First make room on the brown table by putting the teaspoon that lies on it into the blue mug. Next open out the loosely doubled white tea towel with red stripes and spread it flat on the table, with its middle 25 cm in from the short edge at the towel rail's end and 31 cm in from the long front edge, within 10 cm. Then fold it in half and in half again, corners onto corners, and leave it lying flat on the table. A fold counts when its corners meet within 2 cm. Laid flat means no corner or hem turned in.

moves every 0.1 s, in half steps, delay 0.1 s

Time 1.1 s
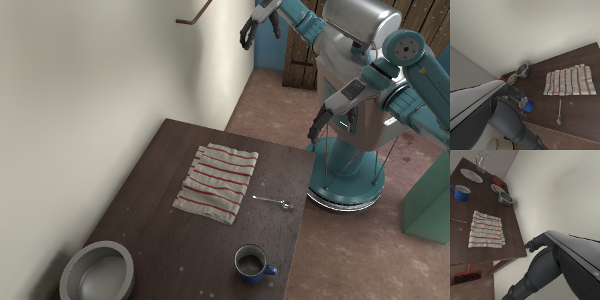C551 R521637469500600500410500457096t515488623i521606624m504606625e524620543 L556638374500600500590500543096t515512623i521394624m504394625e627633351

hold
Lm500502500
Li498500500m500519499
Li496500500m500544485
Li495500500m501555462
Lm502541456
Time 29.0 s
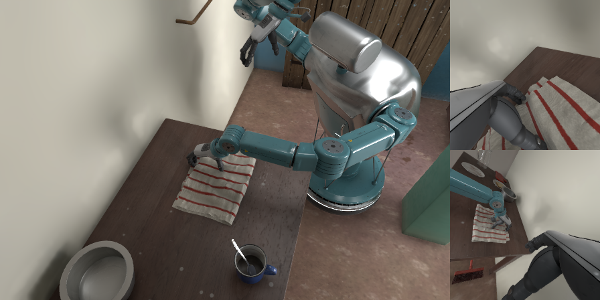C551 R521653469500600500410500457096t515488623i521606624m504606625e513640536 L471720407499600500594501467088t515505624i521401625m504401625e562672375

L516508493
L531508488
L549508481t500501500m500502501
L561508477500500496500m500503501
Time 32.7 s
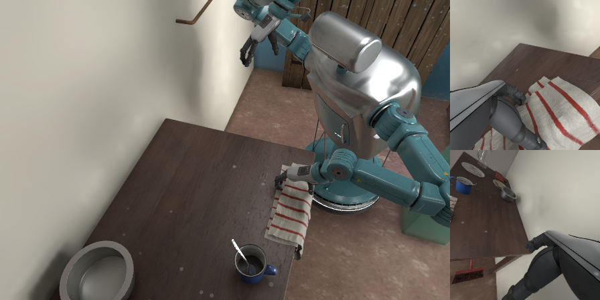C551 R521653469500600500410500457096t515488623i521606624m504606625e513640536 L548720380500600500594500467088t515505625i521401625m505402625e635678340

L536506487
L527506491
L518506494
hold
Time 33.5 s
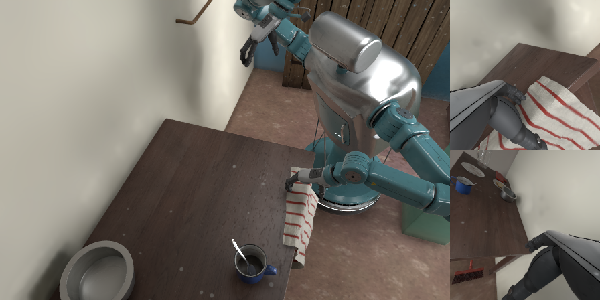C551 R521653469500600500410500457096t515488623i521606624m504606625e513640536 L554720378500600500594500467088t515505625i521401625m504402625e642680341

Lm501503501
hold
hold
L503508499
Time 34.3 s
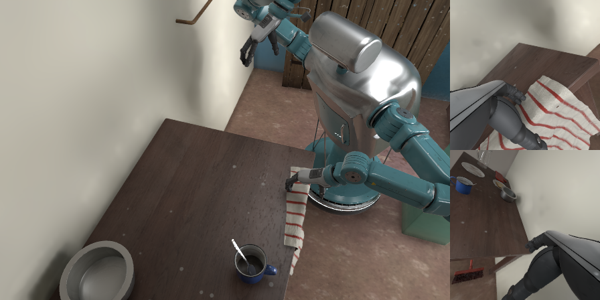C551 R521653469500600500410500457096t515488623i521606624m504606625e513640536 L553720378500600500594500467088t515505625i521401625m504403625e642680341

L470508510
L457510516m501496501
L449510518m501495501
L445510520m500493500
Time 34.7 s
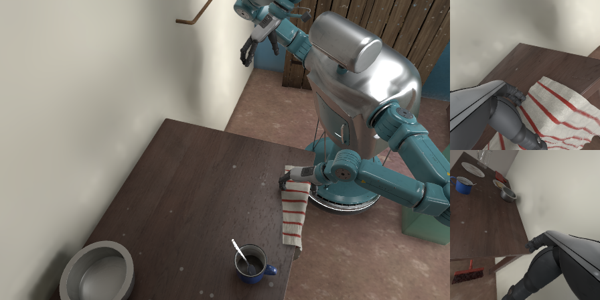C551 R521653469500600500410500457096t515488623i521606624m504606625e513640536 L546719380500600500594500467085t515505625i521401625m504408626e635678340

L442510521m500492500
L442510521m500491500
L442508521m500492500
L442508521m500492501
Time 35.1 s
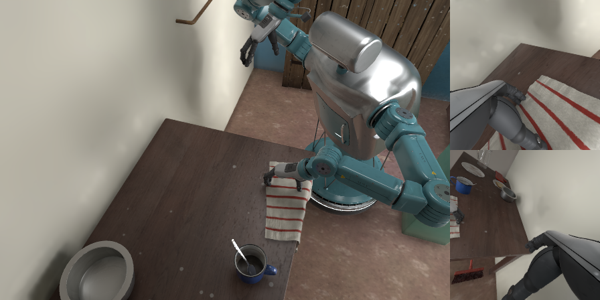C551 R521653469500600500410500457096t515488623i521606624m504606625e513640536 L535720385500600500594500467087t515505625i521401625m505403625e621676340

L445510517
L453510515
L464510513i500502500m499497500
L473510509t500496501i500504501m500502500
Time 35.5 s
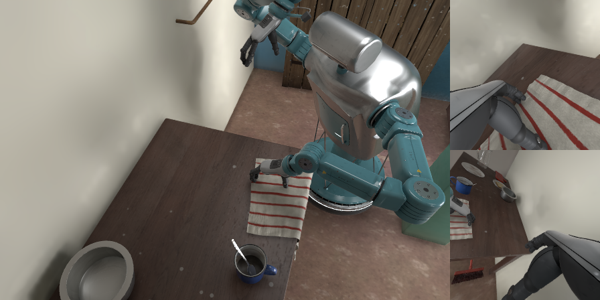C551 R521653469500600500410500457096t515488623i521606624m504606625e513640536 L524719388500600500594500467089t515505625i521402625m505399626e609674342

L484510507t500492501i500506501m500504500
Lt500491501i500506501m500504500
Lt500495500i500503500
Lt500499500
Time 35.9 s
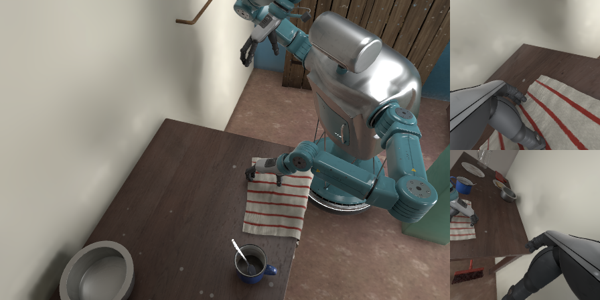C551 R521653469500600500410500457096t515488623i521606624m504606625e513640536 L521720389500600500594500467078t515498626i521407626m504404625e605674343

Lt500501500
Li500501500
Lt500502500
Lt500502499i501500500
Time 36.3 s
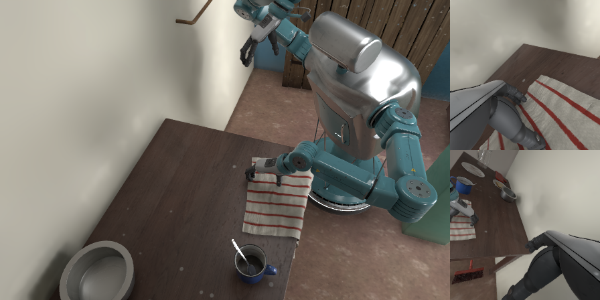C551 R521653469500600500410500457096t515488623i521606624m504606625e513640536 L521720389500600500594500467079t515499626i521407626m504404625e605674343

Lt500502499
Li500499500m500500501
hold
L500508500i500500499
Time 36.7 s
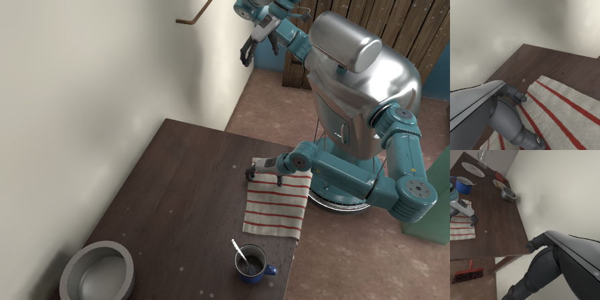C551 R521653469500600500410500457096t515488623i521606624m504606625e513640536 L521720389500600500594500467081t515501625i521406626m504404625e605674343

L497508501i500501500
L492510502
L481510505t500504500i500495500m500497500
L464510508m500495500
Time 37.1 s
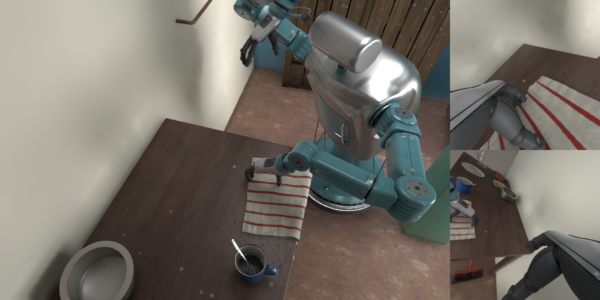C551 R521653469500600500410500457096t515488623i521606624m504606625e513640536 L520720390500600500594500467080t515501625i521407626m504406625e605674343

L449510513i500495500m500493501
L438510516i500496500m500494501
L430510518
L426512520m500495501
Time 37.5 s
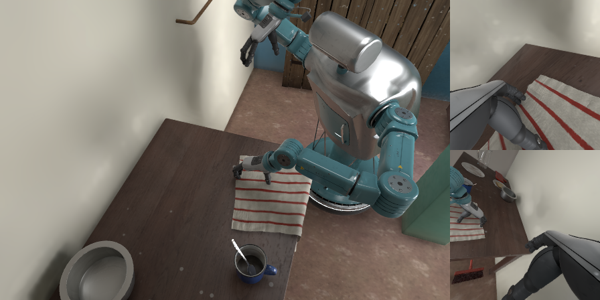C551 R521653469500600500410500457096t515488623i521606624m504606625e513640536 L509719392500600500594500467089t515505625i521401626m504402625e595674346

L425512522i500501500
L425512522
L426512520499500497500m500496500
L425512519
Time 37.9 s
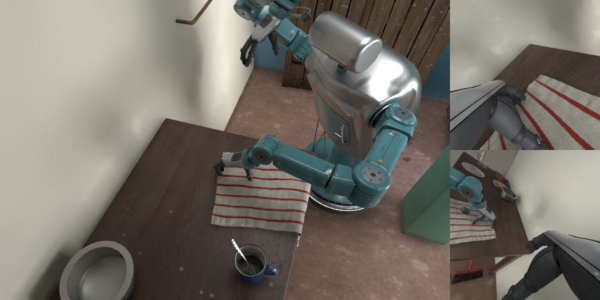C551 R521653469500600500410500457096t515488623i521606624m504606625e513640536 L494719397500600500594500467089t515505625i521401626m504401625e582674354

L425512519
L425512522m500498500
L426512520
L426512520497500498500
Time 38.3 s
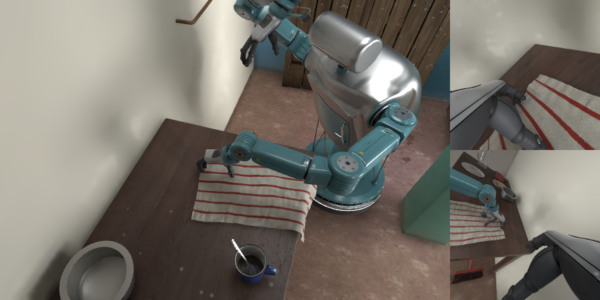C551 R521653469500600500410500457096t515488623i521606624m504606625e513640536 L476720401500600500594500467090t515505625i521401626m504400625e566676368

L431512521492500502500m500499501
L437512522486500503500
L440510521478500505500
L447510521474500508500t500499500i500501500
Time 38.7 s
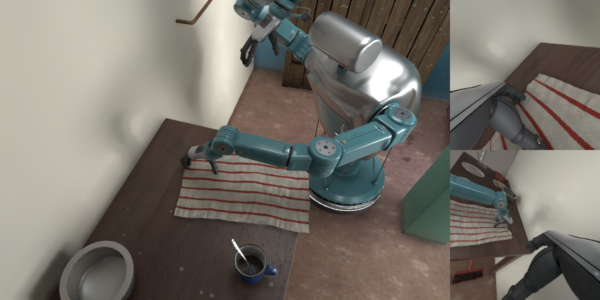C551 R521653469500600500410500457096t515488623i521606624m504606625e513640536 L462720405497600492594501467090t515505625i521401626m504401626e556677385

L456510518474500508500
L467510512477500507500m501500500
L478510510482500506500m500502500
L487510506489500503500
